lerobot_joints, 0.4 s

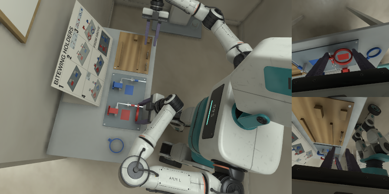R joints 55 57 -39 67 -70 106 89, 467 -338 100, -14 69 -71, -98 -20 0, 38. L joints 96 11 -106 121 -114 91 -59, 394 37 46, 44 13 -89, -18 98 6, 87. Torso joints 361. Base. Camera 406 229 960, -2 -30 -95, -94 -32 11
{"right_j1.pos": 54.7, "right_j2.pos": 56.7, "right_j3.pos": -39.0, "right_j4.pos": 66.6, "right_j5.pos": -69.7, "right_j6.pos": 105.9, "right_j7.pos": 88.6, "right_grip.pos": 30, "left_j1.pos": 95.6, "left_j2.pos": 11.2, "left_j3.pos": -105.5, "left_j4.pos": 120.7, "left_j5.pos": -114.3, "left_j6.pos": 91.5, "left_j7.pos": -58.6, "left_grip.pos": 68, "t1.pos": 361.0, "forward.pos": 0.0, "left.pos": 0.0, "turn_left.pos": 0.0}

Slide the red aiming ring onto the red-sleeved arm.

{"right_j1.pos": 54.7, "right_j2.pos": 56.7, "right_j3.pos": -39.0, "right_j4.pos": 66.6, "right_j5.pos": -69.7, "right_j6.pos": 105.9, "right_j7.pos": 88.5, "right_grip.pos": 30, "left_j1.pos": 95.5, "left_j2.pos": 13.7, "left_j3.pos": -106.0, "left_j4.pos": 120.4, "left_j5.pos": -116.4, "left_j6.pos": 88.9, "left_j7.pos": -60.6, "left_grip.pos": 61, "t1.pos": 361.0, "forward.pos": -0.2, "left.pos": 0.0, "turn_left.pos": 0.0}
